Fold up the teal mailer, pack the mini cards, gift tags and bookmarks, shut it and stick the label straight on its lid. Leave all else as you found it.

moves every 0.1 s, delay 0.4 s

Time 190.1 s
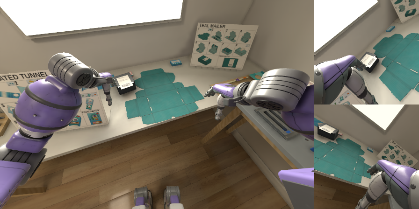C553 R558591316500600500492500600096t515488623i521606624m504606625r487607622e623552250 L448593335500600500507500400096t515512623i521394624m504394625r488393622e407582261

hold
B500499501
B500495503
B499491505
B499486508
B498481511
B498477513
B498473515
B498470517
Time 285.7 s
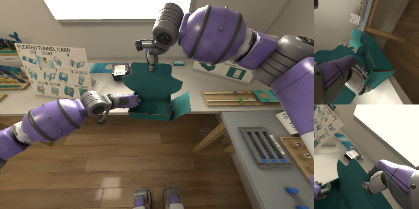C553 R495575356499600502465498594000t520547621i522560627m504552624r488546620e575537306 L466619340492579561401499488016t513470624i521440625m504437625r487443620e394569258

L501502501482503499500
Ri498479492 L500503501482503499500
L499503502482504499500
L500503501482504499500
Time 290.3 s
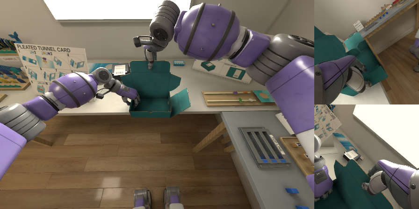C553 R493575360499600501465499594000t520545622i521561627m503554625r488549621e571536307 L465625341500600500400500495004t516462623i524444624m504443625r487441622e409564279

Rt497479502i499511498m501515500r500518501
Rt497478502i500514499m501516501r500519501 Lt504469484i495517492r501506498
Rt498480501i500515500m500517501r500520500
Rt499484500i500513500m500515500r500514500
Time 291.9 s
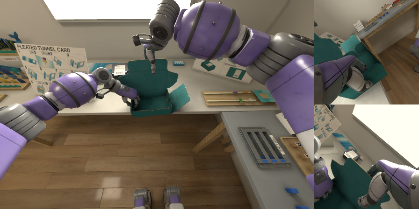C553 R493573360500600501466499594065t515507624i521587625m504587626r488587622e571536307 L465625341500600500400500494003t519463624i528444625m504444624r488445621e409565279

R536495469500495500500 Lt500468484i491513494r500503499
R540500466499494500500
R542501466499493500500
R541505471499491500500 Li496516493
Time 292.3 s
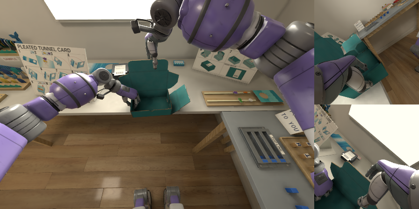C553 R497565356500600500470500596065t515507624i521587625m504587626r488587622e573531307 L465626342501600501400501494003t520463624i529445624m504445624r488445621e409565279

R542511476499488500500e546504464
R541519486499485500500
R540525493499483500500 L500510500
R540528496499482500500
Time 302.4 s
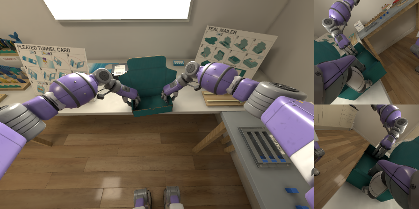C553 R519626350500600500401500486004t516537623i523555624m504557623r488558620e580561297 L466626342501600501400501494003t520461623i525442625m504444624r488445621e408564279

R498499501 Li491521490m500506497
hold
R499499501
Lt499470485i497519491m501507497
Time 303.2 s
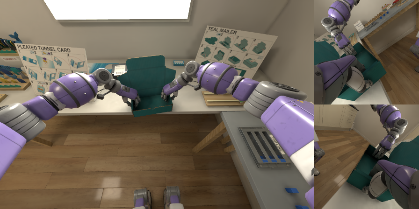C553 R518626350500600500401500486004t513537623i517555624m504557623r487558620e580560298 L465626342501600501400501494003t520461623i521443625m503444624r488446621e408564280

R499505500t505519493i503487495m500497499 Li502517492
R499505500t504516494i501489495m500498499r500498499 Li499519491
R499505500t503515495i501490496m500499499
R499507500t503514496i500492497r500499500
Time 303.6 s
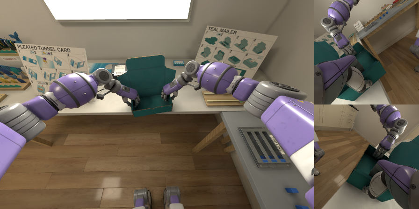C553 R518626350500600500401500486004t513537623i517555624m504557623r487558620e580560298 L465626342501600501400501495002t520461623i518443625m504444624r488446621e408564280

R500508500t502513496m500500501 Lt499472486i502518493m500509496
R500508499t502512496i499493497
hold
Rt502511497i499494498 Lt498472486i498520491
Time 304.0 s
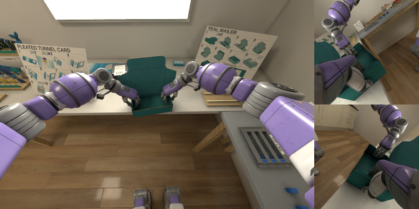C553 R518627351499600500401499486005t515536623i520554624m504557623r487557620e580561298 L465626342501600501400501494002t520460623i518442625m505444624r488446621e408564280

Rm500500499
hold
Rm500499499 Li504517493
Rt502513496
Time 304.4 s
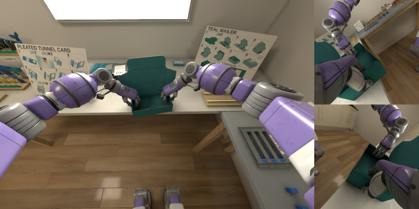C553 R518627351499600501401499486005t515535623i521554624m504557624r487557620e580561298 L465626342501600501400501494002t521460623i522442625m504444624r488446621e409564280

R500504498t503520493i500490496m500497499r501498499e501498501 L499507499499497501500t499475488i503516493m501508496r501503499
R500502497t503521492r501497499 L499505498499494501500t498477489
R501499495t503521492i499488496m501496499 L500501495499491500500t497478490i500516493
R501496491i499488495 L501497493499489500500t497479491i500515494m500508497
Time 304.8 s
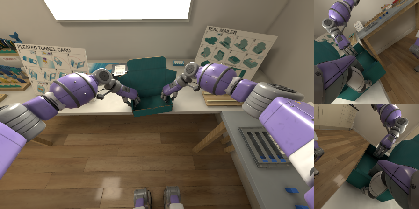C553 R518627351499600501401499486006t515535624i520554624m504557624r487557620e580561298 L465626342501600501400501495002t519460623i517442625m504444624r488445621e408564280

R502495485 L502496488500492500500m500507497
R504497477500502500500m500496498 L504496482i499513495r500505498
R505499470500503500500 L504499477500501500500
R505500468500504500500 L504500476500503500500
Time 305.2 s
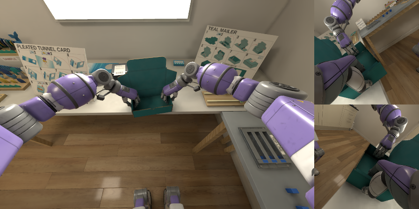C553 R518627349500600500401500486005t515536623i521555625m504557624r488557620e581560297 L465626340500600500401500488003t519461623i520442625m505443625r488444622e406564277

R505500468500504500500e525495483 L504500475500503500500i500511495
R505500469499504501500e523494484 L504500476499503500500
R504500472499503501500 L504500479499503499500
R503501476499503500500 L503500483499502499500
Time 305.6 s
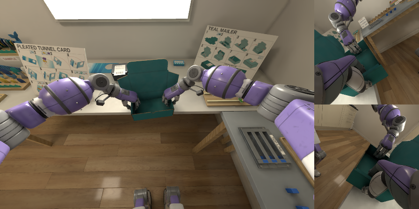C553 R520625341500600500401500488004t515536624i521555625m504556624r488557620e590559293 L467624334500600500402500482004t518462623i520443625m505443625r488442622e401563273

R502500486 L502500489500501500500t500478491i501511496m500508496
R501500494
hold
L500500501
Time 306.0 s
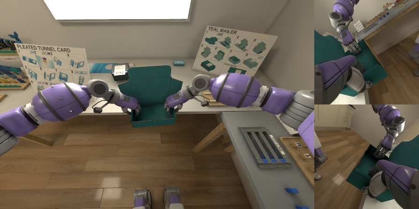C553 R522625328499600500400499494004t515536624i521555625m504556624r488557620e599558286 L468624324500600500401500487004t518462623i519443625m505443625r488442622e398563268

hold
Rt503520492r500496498
hold
R500500499 L500500500
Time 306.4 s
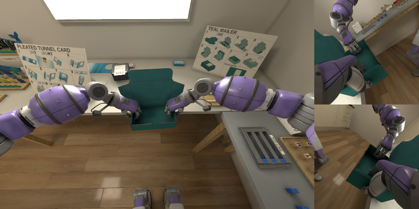C553 R522625324500600500400500496004t515536624i521555625m504556624r488557620e602557284 L469624321500600500401500489004t518462624i521443625m504443625r488442622e397563267

hold
R500500499
hold
Lt501478491r501507497
B501500500
B508498500
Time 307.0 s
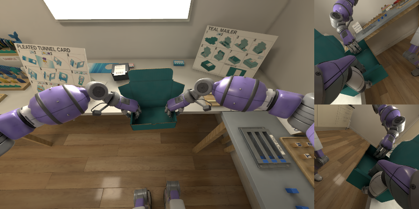C553 R522625324500600500400500495004t516536624i521555625m504556624r488556620e602557284 L469624321500600500401500489004t518463624i521444625m504443625r488442622e397563267

B519495500
B532491501
B543489501
L501501503 B552486501
R500501501 B558485501
Lt502477490i499510496 B563484501
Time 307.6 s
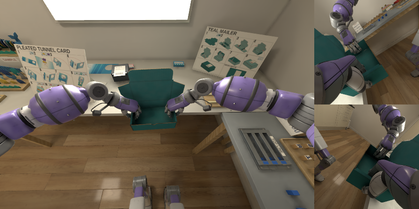C553 R522625324500600500400500495004t516536624i521555625m504556624r488556620e602557285 L469624321500600501401500489004t518463624i521444625m504443625r488442622e397563268

B563484501
B563483501
B559484502
B553486501
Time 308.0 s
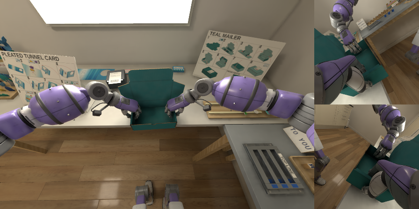C553 R522625324500600500400500495004t516536624i521555625m504556624r488556620e602557284 L469624321500600500401500489004t518463624i521444625m504443625r488442622e397563268

B544489501
B535491501
B522494501
L500499498 B510497500
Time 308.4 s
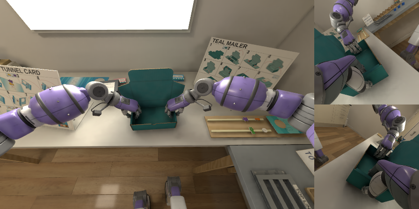C553 R522625323500600500400500495004t516536624i521555625m504556624r488556620e602557284 L469624321500600500401500489004t518463624i520444625m504443625r488442622e397563267

hold
hold
hold
hold
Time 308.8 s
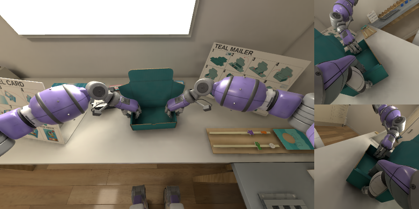C553 R522625323500600499400499495004t516536624i521554625m504556624r488556620e602557283 L469624321500600500401500489004t518463624i520444625m504443625r488442622e397563266

Rt503520493i499488495m500495497
hold
hold
R500502500 L500502500500500500500
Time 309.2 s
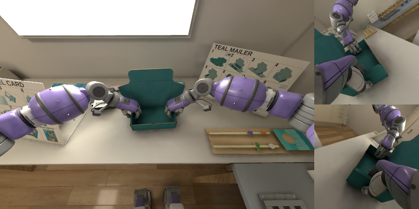C553 R522625324500600500400500495004t516536624i521554625m504556624r488556620e602557284 L469624321500600500401500489004t518463624i520444625m504443625r488442622e397563268

R500504500 L500504500
R500505500 L500505500
R500504500 L500504500
Lt503477490i500509496m500509495
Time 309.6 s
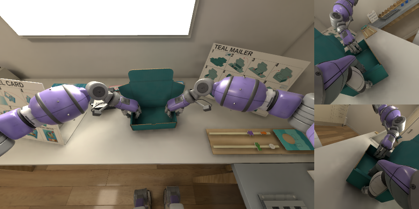C553 R522625324500600500400500495004t516536624i521554625m504556623r488556620e602557284 L469624321500600500401500489004t518463624i520444625m504443625r488442622e397563267

hold
hold
hold
hold
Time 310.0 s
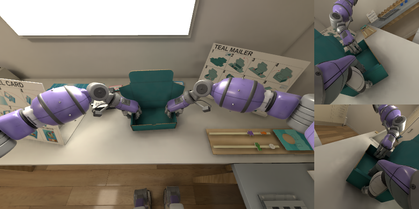C553 R523627324500600500400500495004t516536624i521554625m504556623r488556620e601558284 L469626321500600500401500490004t518462624i520444625m504443625r488442622e397564267

R499500499
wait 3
Rt501510497i499494498m500498499r500498499 Lt501488496i500504499m501505498r500503499
Rt500501500i500499500m500499500r500499500 Lt500501500i500501500m500501500r500501500
Rt500499500i500501500m500501500r500501500 Li500499500m500499500r500499500
R500500500t500499500i500502500m500502500r500502500 Lt500501500i500498500m500498500r500498500
Rt500499500i500502500m500503500r500503500 Lt500501500i500497500m500498500r500497500
Rt500498500i500503500m500503500r500504500 Lt500502500i500497500m500497500r500497500
Rt500492500i500511500m500509501r500509501 Lt499510500i500491500m500491500r500491500
Rt500486499i500516500m500515501r500515501 Lt498515500i500486500m500486500r500491499
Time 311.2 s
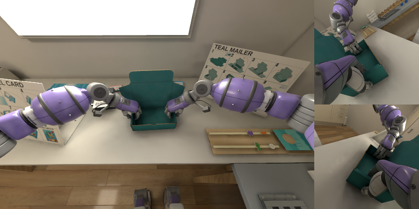C553 R522627323500600500400500495007t515534625i521555625m504556624r488556620e601558284 L469626321500600500401500490007t519465624i520443625m503442625r488442622e397564267

Rt500483499i500519500m500516501r500514501 Lt497518500i500482500m500485500r500487500
Rt500483500i500519500m500518501r500516501 Lt498517500i500482500m500483500r500485500
Rt500483500i500518500m500519500r500516501 Li501489500r500487500
Rt500485500i500515500m500517500r500517500 Lt499507500r500490500
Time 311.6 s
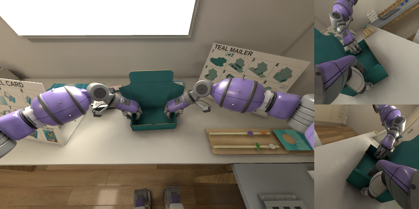C553 R522627323500600500400499495015t515531625i521560625m504561624r488561620e602558284 L469626321500600500401500489015t518468624i520438625m504438625r488437622e397564267

Rm500510500r500512500
Rt500495500 Lr500498500
hold
hold
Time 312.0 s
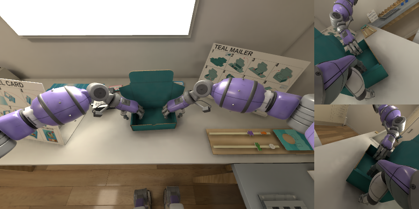C553 R522627323500600500400499496058t515510624i521584625m504583625r487582622e602558284 L469626321500600500401500489055t515488624i521417625m504418625r488420622e397564267

hold
R500499500 L500499500
R501495500 L499496500
R502489500 L498490499
R504480501 L496481498
R506470501 L494472498
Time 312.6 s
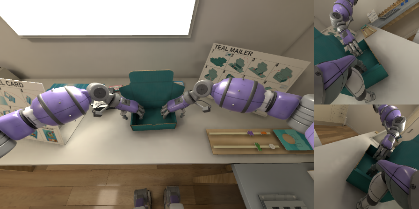C553 R522627323500600500400500496078t515500624i521593625m504593625r487593622e602558284 L469626321500600500401500489060t515491624i521416625m504416625r488415622e397564267

R507461501 L494463498
R506456500500501499500 L495458498
R506459500500502499500e509480498 L495463496499497500500
R507466500500503500500e508482497 L494471494499492499500
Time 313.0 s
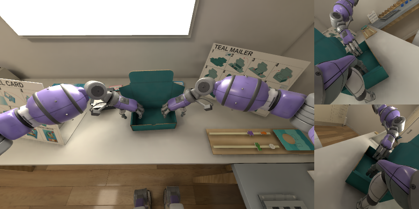C553 R523622323499600500400499496078t515500624i521593625m504593625r487593622e603556283 L468622320500600500401500489060t515491624i521416625m504416625r488415622e396562267

R508477500500504500500 L492484491500487500500
R510486500500506500500 L491496489500484500500
R512492500500506500500 L490503488500482500500
R513494501500506500500 L490504488500481500500
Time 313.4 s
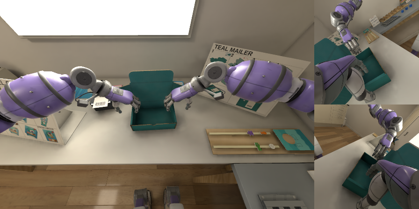C553 R526605324500600500400500497078t515500624i521593625m504593625r487593622e607548282 L466606319500600500401500487060t515491624i521416625m504416625r488415622e392556265

R513493501500507500500 L490504487500480500500
R513493500500507500500 L489505487500480500500
R515493500500508500500 L490505488500481500500
R517494500500508500500 L491504489500483500500
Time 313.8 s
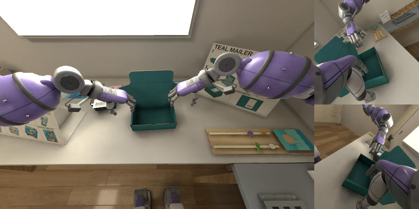C553 R530598324500600501400500505078t515500624i521593625m504593625r487593622e611545279 L462602315500600500406500466060t515491624i521416625m504416625r488415622e386552258

R522496501500510500500 L493503492500487499500
R530498502499514500500 L495502495499492500500
R534500504500517500500 L498501497499496500500
R533501508500519500500
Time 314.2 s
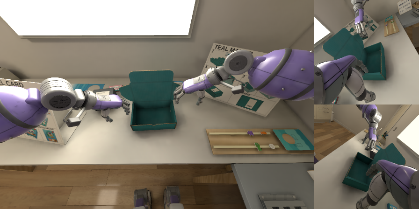C553 R536595324500600500401500515078t515500624i521593625m504593625r487593622e615542274 L458604310500600500420500441060t515491624i521416625m504416625r488415622e382550248

R524504515500520500500
R510508526500520500500
R497511534500519500500
R490512538500519500500e487507526
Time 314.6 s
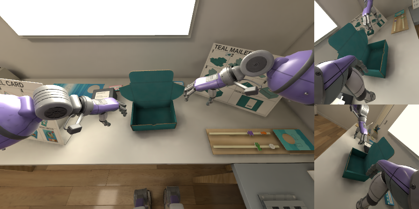C553 R547594325500600500406500534078t515500624i521593625m504593625r487593622e620539265 L456605307500600500428500430060t515491624i521416625m504416625r488415622e380549245

R488511538500519500500 Le500497502
R488511539501520499500
R488511539501520499500
R488513540501520500500
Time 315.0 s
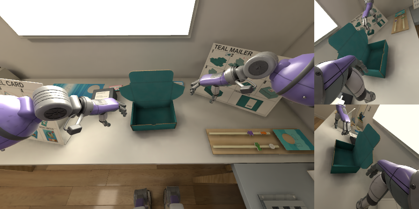C553 R553597335500600500420500559078t515500624i521593625m504593625r487593622e620540265 L456605307500600500429500430060t515491624i521416625m504416625r488415622e380549244

R488512540501520500500
R488512539500520500500
R487512539501519500500
R487512539501519499500
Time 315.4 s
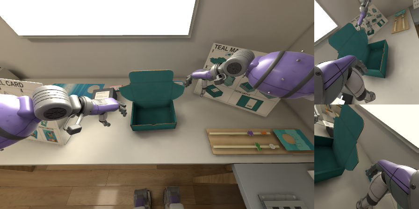C553 R548602351500600500439500580078t515500624i521593625m504593625r487593622e612544277 L456605307500600500428500430060t515491624i521416625m504416625r488415622e380548245

R487512540501520499500
R488511539501519499500e460506525
R488514537500519500500e458506523
R490517533501517500500e457507520
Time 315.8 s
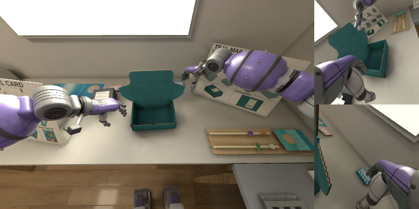C553 R542607369499600500468500595078t515500624i521593625m504593625r487593622e597550291 L456605307500600500428500430060t515491624i521416625m504416625r488415622e380548245

R492521524501513499500
R495519514501507499500
R498516505
R499507502
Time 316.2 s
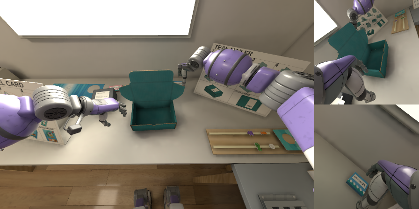C553 R538612383499600500492500600078t515500624i521593625m504593625r487593622e584552299 L456605307500600500428500430060t515491624i521416625m504416625r488415622e380548245

hold
hold
hold
R501508500
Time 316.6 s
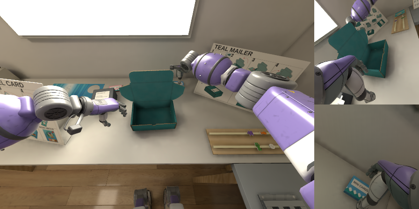C553 R536620390500600500504500600078t515500624i521593625m504593625r487593622e573556302 L456605307500600500428500430060t515491624i521416625m504416625r488415622e380548245

R502516501
R502520501
R501518501
R500516500
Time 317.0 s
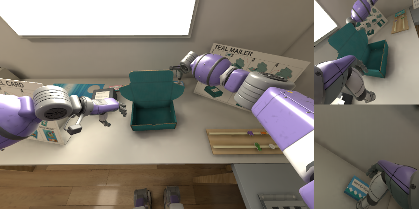C553 R536620391500600500504500600078t515500624i521593625m504593625r487593622e573556302 L456605307500600500428500430060t515491624i521416625m504416625r488415622e380548245

R500511500
R500506500
R500503500
hold
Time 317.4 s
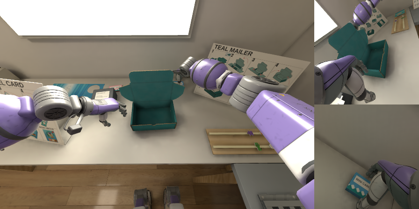C553 R536628391500600500504500600078t515500624i521593625m504593625r487593622e570559302 L456605307500600500428500430060t515491624i521416625m504416625r488415622e380548245

hold
Rt500504500i500496500m500497500r500498500
Rt500506500i500494500m500495500r500496500
Rt500506500i500494500m500495500
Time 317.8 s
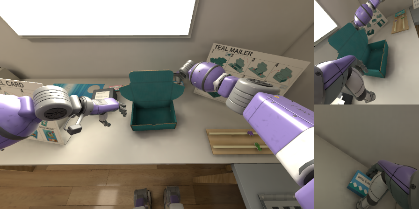C553 R536631391500600500504500600078t515500624i521593625m504593625r487593622e568561302 L456605307500600500428500430060t515491624i521416625m504416625r488415622e380548245

Rt500506500i500494500m500495500r500496500
Rt500505500i500494500m500495500r500496500
Rt500505500i500494500m500495500r500496500
Rt500505500i500495500m500495500r500496500
Rt500500501i500499500m500495500r500496500
